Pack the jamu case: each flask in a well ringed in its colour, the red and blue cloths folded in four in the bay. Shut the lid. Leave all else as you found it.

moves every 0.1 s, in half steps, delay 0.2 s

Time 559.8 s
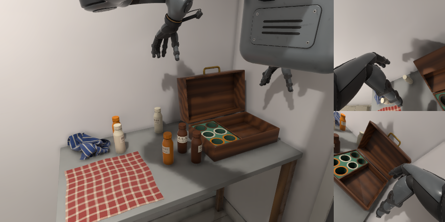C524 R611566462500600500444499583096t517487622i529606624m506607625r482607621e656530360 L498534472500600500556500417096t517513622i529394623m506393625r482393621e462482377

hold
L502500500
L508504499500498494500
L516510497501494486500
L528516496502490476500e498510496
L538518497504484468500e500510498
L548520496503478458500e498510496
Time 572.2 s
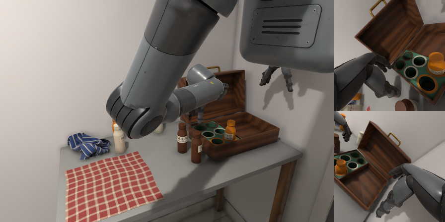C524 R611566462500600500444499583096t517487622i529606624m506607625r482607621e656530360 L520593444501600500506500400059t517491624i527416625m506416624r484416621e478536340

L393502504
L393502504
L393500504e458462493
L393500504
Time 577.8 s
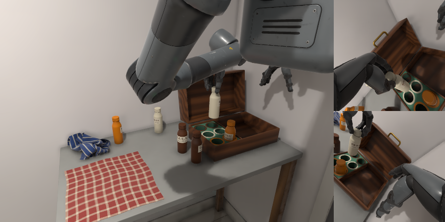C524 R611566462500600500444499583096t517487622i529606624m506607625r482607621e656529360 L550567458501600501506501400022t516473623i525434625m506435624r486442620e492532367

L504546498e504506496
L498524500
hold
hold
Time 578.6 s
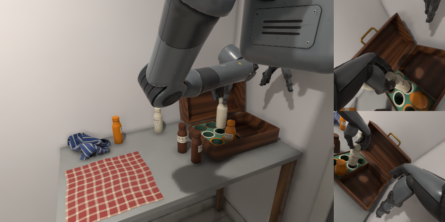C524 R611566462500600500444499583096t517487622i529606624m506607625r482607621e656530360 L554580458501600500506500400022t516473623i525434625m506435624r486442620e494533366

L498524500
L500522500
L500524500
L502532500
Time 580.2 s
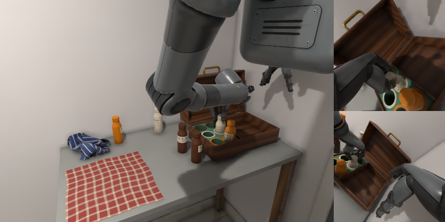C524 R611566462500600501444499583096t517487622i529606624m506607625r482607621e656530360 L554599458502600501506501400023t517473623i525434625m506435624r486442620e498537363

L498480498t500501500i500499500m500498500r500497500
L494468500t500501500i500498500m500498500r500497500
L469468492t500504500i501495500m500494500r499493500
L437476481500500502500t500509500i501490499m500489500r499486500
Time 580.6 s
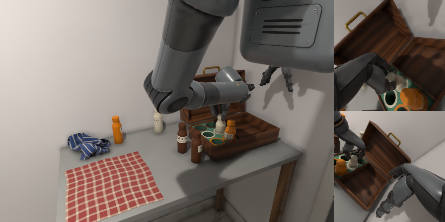C524 R611566462500600500444499583096t517487622i529606624m506607625r482607621e656529360 L553596458502600501506501400028t517476623i525431625m506432624r486439620e497536363

L416490474498500502500t500513500i501487499m500485500r498481501
L404500473t500511500i501489500r499484501e433488459
L402506473r499490500e433484457
L404504473500500502500e439482455
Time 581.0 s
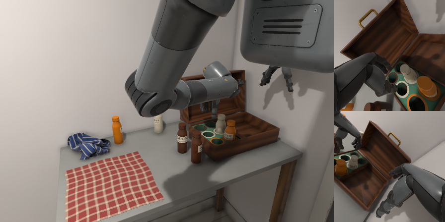C524 R611566462500600500444499583096t517487622i529606624m506607625r482607621e656529360 L539593453501600501506501400050t517486624i527420625m506419625r485423621e488535358

L408504473
L416504476498500502500
L435504481
L457502487
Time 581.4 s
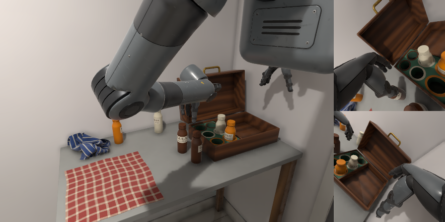C524 R611566462500600500444499583096t517487622i529606624m506607625r482607621e656530360 L516594447500600500506500400058t517490623i527416625m506416624r484416621e472530345

L478502494
hold
hold
hold
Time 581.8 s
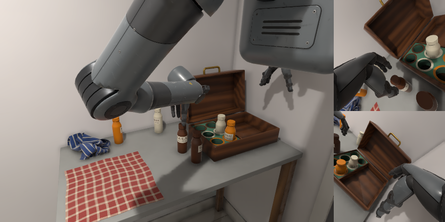C524 R611566462500600501444499583096t517487622i529606624m506607625r482607621e656530360 L510594445500600500506500400058t517491623i527416625m506416624r484416621e469529343

L500510498t500496500i500501499m500503500r500503500
L500520498t500491500i499507499m500508500r501508500
L498530500500498500500t500487500i499511500m500512500r501512500
L498532500t500489500i499512500m500512500r501512500
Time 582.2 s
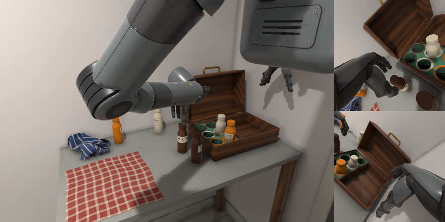C524 R611566462500600501444499583096t517487622i529606624m506607625r482607621e656530360 L510596445500600500506500400052t517487624i527418624m506419625r484419621e470530342

L500532498t500490500i499511500m500512500r501512500
L500526498500500502500t500491500i499512500m500512500r501511500e506504502
Lt500491500i500505500m500505500r500505500
L498504500t500495498i500503499m500501499r500503500
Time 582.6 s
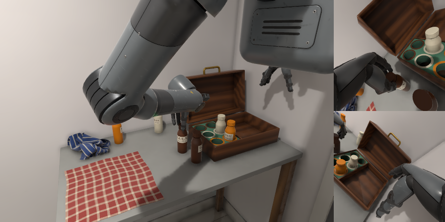C524 R611566462500600501444499583096t517487622i529606624m506607625r482607621e656530360 L510603445500600500507500400026t517475624i525432625m506434625r486434621e472532343

Lt502478493i499510496m500504497
Lt504465485i498519493m500510495
Lt505462483i498522492m500512495
Lt505462483i498524491m500514495r500501500
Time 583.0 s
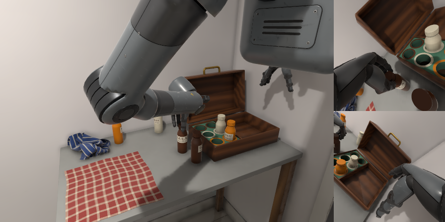C524 R611566462500600501444499583096t517487622i529606624m506607625r482607621e656530360 L510603445499600500507500400023t516472623i525433624m506434624r486437621e472531343

Lm500515495r500503500
Lt506464483
L500498500
L500484500
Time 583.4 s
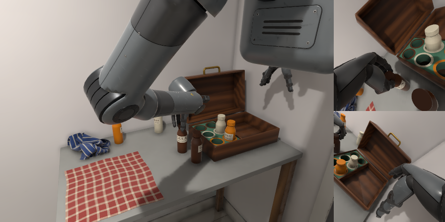C524 R611566462500600501444499583096t517487622i529606624m506607625r482607621e656530360 L510603445499600500507500400021t515471623i525433624m506433625r486440621e472532343

L500462502
L500432504500502500500
L508412507
L526416524500504500500e485474533
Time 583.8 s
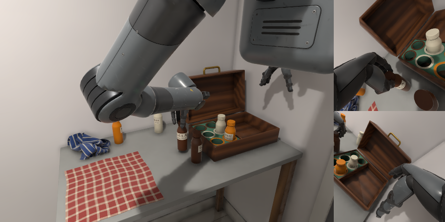C524 R611566463500600500444499583096t517487622i529606624m506607625r482607621e656530360 L510595445499600500507500400021t515471622i525433624m506433625r486440621e470529343

L549428544500506500500
L566448559500506500500
L575464568500506500500t508464484i498525491m500516494
L573474568500506502500
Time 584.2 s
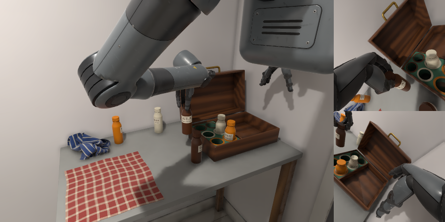C524 R610566462500600501444499583096t517487622i529606624m506607625r482607621e656530360 L519580453500600500503500400021t515471622i525433624m506433625r486440621e471526353

L568480559500506502500e547488572
L541504537500504500500
L515524513t506465484i498524491m500514494
L500520500502502500500
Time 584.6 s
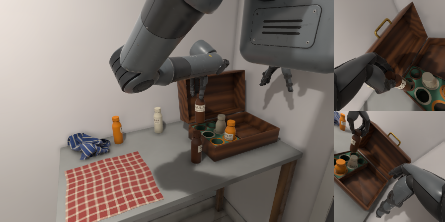C524 R611566463500600500444499583096t517487622i529606624m506607625r482607621e656530360 L533577466499600499499499400021t517471623i525433625m506434625r486440621e480524368

L498506498t505466485
hold
hold
L500512500504500498500
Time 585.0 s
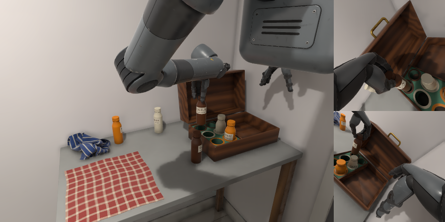C524 R610566462500600501444499583096t517487622i529606624m506607625r482607621e656530360 L533580466498600500498500400021t517471623i525433625m506434625r486440621e481525368

L498522498506500498500
L496526496506500498500
L498522496
L500524496
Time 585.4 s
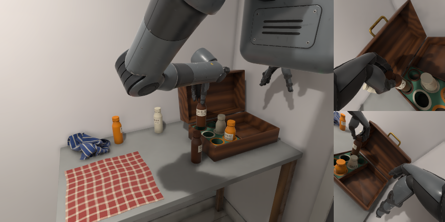C524 R611566462500600500444499583096t517487622i529606624m506607625r482607621e656530360 L533584466499600503498503400021t517471623i525433625m506434625r486440621e482527366

L502526500
L500536500
L500544500
L500546500
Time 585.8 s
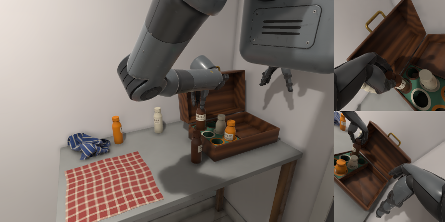C524 R611566462500600500444499583096t517487622i529606624m506607625r482607621e656530360 L533590466500600504498504400021t517471623i525433625m506434625r486440621e484529365

L500538500e512506501
L500528498e508502503
L500520498
hold
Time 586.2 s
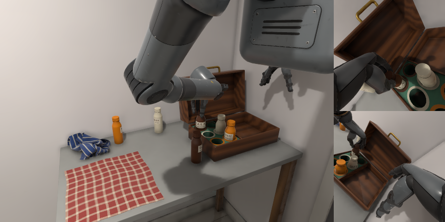C524 R611566462500600501444499583096t517487622i529606624m506607625r482607621e656530360 L532599466499600504498504400021t517471623i525433625m506434625r486440621e487531365

L500502500
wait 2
Lt503474491i499518494m500511496
L500500500t501491498i499506499m500504499
L500498500t500501500i500499500m500499500r500499500
L500496500t500501500r500498500
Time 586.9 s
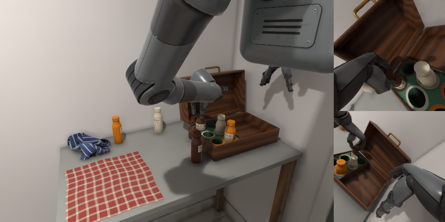C524 R611566462500600501444499583096t517487622i529606624m506607625r482607621e656529360 L532600466500600504498504400022t517472623i525433625m506434625r486440621e487531365

L500482500t500501500i500498500m500498500r500497500
L498464496t500501500i500498500m500498500r500497500
L494450475t500505500i500495500m500495500r499493500
L488448453502498500500t500511500i501490500m500490500r499486500
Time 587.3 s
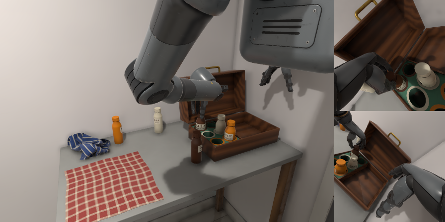C524 R611566463500600500444499583096t517487622i529606624m506607625r482607621e656529360 L532596466500600504498504400028t517475623i526429625m506431625r486438621e486530364

L471462434t500515500i501486499m500486499r498481500
L453478428500496500500i501490499r499485500e445496434
L427492456500492498500i500496500r499491500e450486448
L406502493498488498500m500498500e460480469
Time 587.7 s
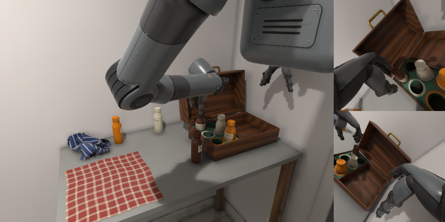C524 R611566462500600500444499583096t517487622i529606624m506607625r482607621e656530360 L527588453499600505500505400054t517488623i527416624m506418625r484419621e475530353

L399506514496486500500e469478486
L400506521496488500500
L398504520498488500500
L398504520498488500500
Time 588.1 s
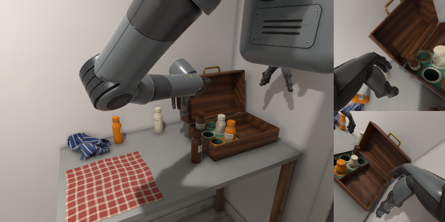C524 R611566463500600500444499583096t517487622i529606624m506607625r482607621e656530360 L505588454500600503509503400058t517491623i527416625m506416624r484416621e468526348

L398504518498486500500
L398504518498486500500
L398506520498488500500
L400504523500488500500e487476515
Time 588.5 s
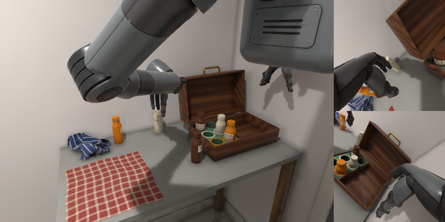C524 R611566462500600501444499583096t517487622i529606624m506607625r482607621e656530360 L483589458500600502519502402058t517491623i527416625m506416624r484416621e464522348

L402506519500486500500
L398506518498486500500
L400508519498486502500
L400506519500486502500
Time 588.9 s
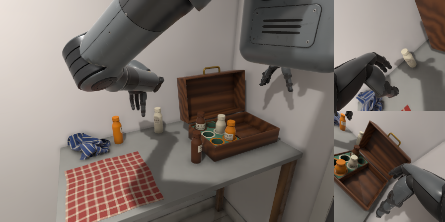C524 R611566462500600501444499583096t517487622i529606624m506607625r482607621e656529360 L464590462501600501528501404058t517491623i527416625m506416624r484416621e462518351

L406508517500488502500
L412508517500488502500
L433506513500490502500
L455502509500492500500
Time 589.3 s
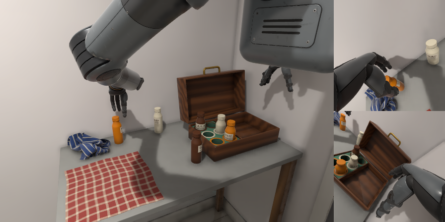C524 R611566462500600501444499583096t517487622i529606624m506607625r482607621e656529360 L442592465500600500537500407058t517491623i527416625m506416624r484416621e463515357

L478500504
hold
L502500498500500502500
hold
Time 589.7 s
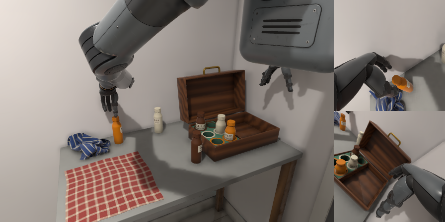C524 R611566462500600501444499583096t517487622i529606624m506607625r482607621e656529360 L434592467500600500541500409058t517491623i527416625m506416624r484416621e466513363

hold
L500512500t500496500i500502500m500503500r500503500
L500524500t500490500i499508500m500508500r501508500
L502532500t500487500i499511500m500512500r501512500
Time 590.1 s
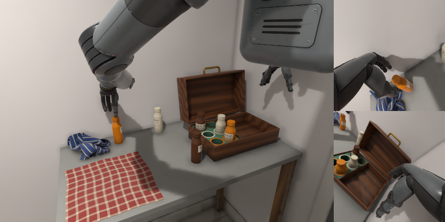C524 R611566462500600501444499583096t517487622i529606624m506607625r482607621e656529360 L434593467499600500541500409057t517490623i527417625m506416625r484416621e466514364

L502534500t500489500i499512500m500512500r501512500
L502532500500502500500t500490500i499513500m500512500r501512500
L502526500t500491500i499512500m500512500r501512500
L500514500t500491500i499507499m500505500r501506500
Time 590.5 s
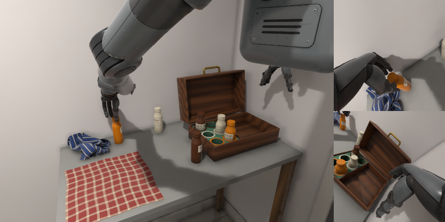C524 R611566462500600501444499583096t517487622i529606624m506607625r482607621e656529360 L434601467500600500540500409030t517476623i526430625m506431625r485431621e471516367

Lt500501500i500504499m500500499r501506499
Lt502485496i499511497m500503498
Lt504470488i498520493m500508496
L500504500t505459482i498525490m500511496r500501500
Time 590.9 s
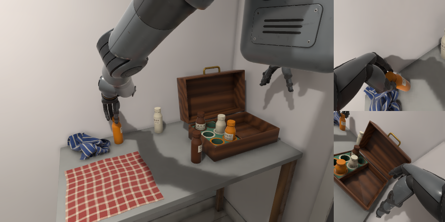C524 R611566462500600501444499583096t517487622i529606624m506607625r482607621e656529360 L434602467500600500540500408025t516476624i525434625m506435624r486439621e473516369

hold
Li498528489m500514495r500502500
Lt507462482
L500500500t507462483i498527489m500514495
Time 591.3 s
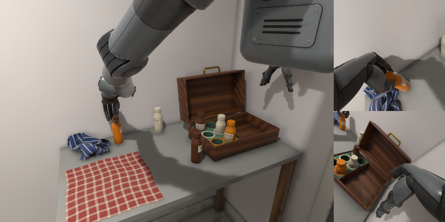C524 R611566462500600501444499583096t517487622i529606624m506607625r482607621e656529360 L434602467499600500540500408022t515473623i525434625m506434624r486441621e473516369

L502486498t507463484i498526490m500513495
L510468497t507465485
L539464489t507466486i498525491m500513495e458496451
L574468478t507468487i498524491m500512496e462504441
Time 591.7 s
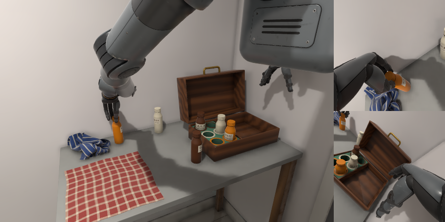C524 R610566463500600500444500583096t517487622i529606624m506607625r482607621e656529360 L435599467499600500540500408022t515473623i525434625m506434625r486442621e470516365

L594472471t507469488i498523492e474514440
L600474471m500511496e486516449
L602478472t505470489i498522492e495516460
L602478474t504471489m500510496e500516468
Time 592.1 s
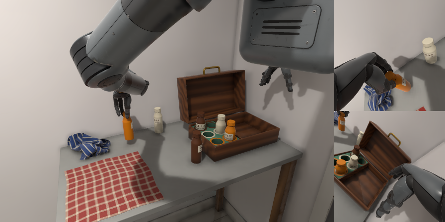C524 R611566462500600500444499583096t517487622i529606624m506607625r482607621e656530360 L454593461499600500540501408022t517473623i525433626m506435625r486442621e464519353

L600480471e504518474
L601478469t504472490i498521493e507518481
L602478472e511518487
L602480472i498522492e515518493
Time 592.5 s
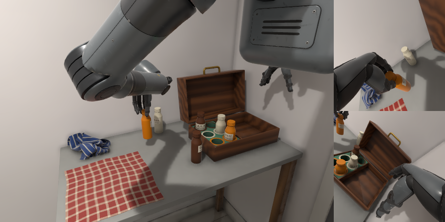C524 R611566462500600500444500583096t517487622i529606624m506607625r482607621e656530360 L476589455499600500540501408023t517473623i525433626m506435625r486442621e464523346

L600478471e518520497
L602478472e522522502
L600480471t505471489e526522506
L600478471e529522510
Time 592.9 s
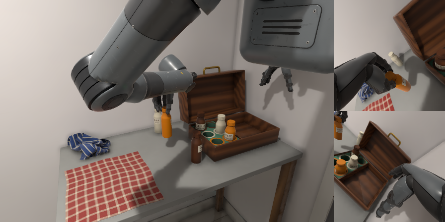C524 R611566462500600500444499583096t517487622i529606624m506607625r482607621e656530360 L496585450499600500540501408023t517473623i525433625m506435625r486442621e467526345

L600478471e533522515
L602478472t504469488i498523492e537522517
L602478472e541522521
L600480471e544522523
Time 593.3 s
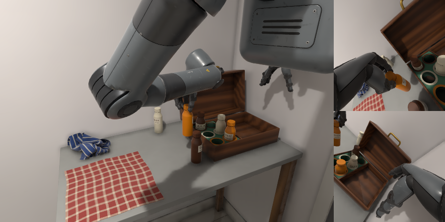C524 R611566462500600500444499583096t517487622i529606624m506607625r482607621e656530360 L518580443499600500540500408023t517473623i525433625m506435625r486442621e473531347

L596482471500500500500e546522524
L586486474e547518522
L555508484e531512510
L523526494
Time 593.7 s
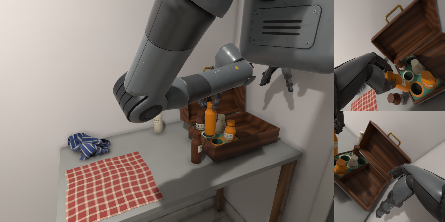C524 R611566462500600500444499583096t517487622i529606624m506607625r482607621e656530360 L542576437499600501540501408022t516473623i525433625m506435625r486442621e485537353

L504522498
hold
hold
hold
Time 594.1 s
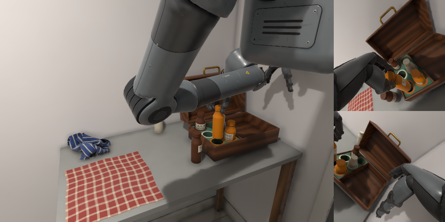C524 R611566462500600500444499583096t517487622i529606624m506607625r482607621e656530360 L545580436499600500540501408022t516473623i525433625m506435625r486442621e488538353

L500512498502500500500
L502524498504500500500
L502526498504500500500t505470489
L500524500
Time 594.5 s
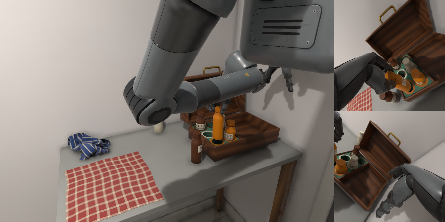C524 R611566462500600500444499583096t517487622i529606624m506607625r482607621e656530360 L545583436499600502540502408022t516473623i525433625m506435625r486442621e488538352

L500522500502500500500
L500524500
L500534500
L500544500e504502500
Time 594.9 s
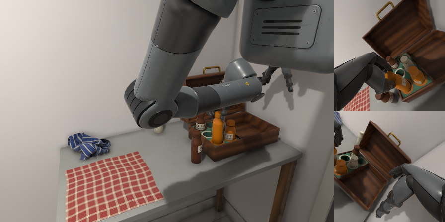C524 R611566462500600500444499583096t517487622i529606624m506607625r482607621e656530360 L545588436499600503540503408022t517473623i525433625m506435625r486442621e488539351

L500544500e504502500
L500538500e506502498
L500530498e506502498
L500520498
